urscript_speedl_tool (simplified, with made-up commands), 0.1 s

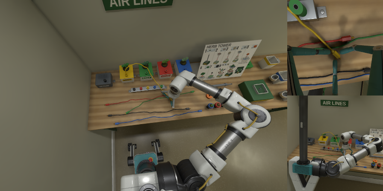R 222 853 285, 9 100 1, 87 -7 -49, 32, tips 0 -23 168, 20 11 167, -20 11 167. Base. Camera 847, 0 93 36, 100 0 0

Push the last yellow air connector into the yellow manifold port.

speedl(in_tool([0.003, -0.006, 0.026, -0.02, -0.03, 0.08]), a=5)
rq_move(209)
set_thumb([0.000, 0.000, 0.000])
set_index([0.000, 0.000, 0.000])
set_middle([0.000, 0.000, 0.000])
set_base([0.000, 0.000, 0.00])
